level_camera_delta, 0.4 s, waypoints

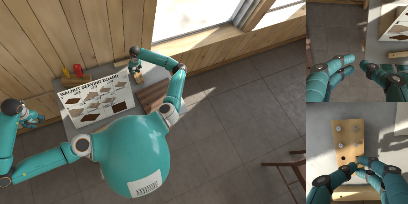R -9 1290 766, 1 100 1, -92 1 -39, 0, tips 0 -8 145, 12 10 147, -12 4 145. L -494 1050 291, 0 100 1, 92 0 38, 8, tips 0 13 146, 12 -12 147, -12 -12 147. Base. Camera 1359, 9 92 38, 100 -9 0

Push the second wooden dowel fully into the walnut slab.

R499489500500500500501t500504498i500494498m500500500 Lt500500501i500500500m500500500
